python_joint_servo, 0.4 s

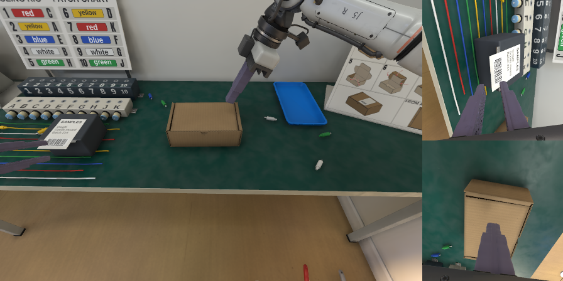R joints 95 27 -84 70 -75 82 -45, 576 -82 935, 5 37 -93, -100 3 -4, 0. L joints 118 115 -117 132 -100 46 -75, 431 388 903, 73 -24 -64, 66 3 75, 26. Torso joints 275. Base. Head -3 49. Camera 148 -4 1241, 66 -3 -75, -5 -100 0
right.servo_j([1.655, 0.477, -1.463, 1.218, -1.304, 1.434, -0.794])
right.gripper.move(0.000)
left.servo_j([2.064, 2.004, -2.050, 2.300, -1.754, 0.805, -1.306])
left.gripper.move(0.026)
torso.move(0.275)
base.move(0.000, 0.000, 0.000)
head.move(-0.050, 0.849)

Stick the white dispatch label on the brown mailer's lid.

right.servo_j([1.657, 0.477, -1.463, 1.218, -1.304, 1.436, -0.793])
left.servo_j([1.989, 2.145, -2.065, 2.212, -1.433, 0.581, -1.887])
torso.move(0.274)
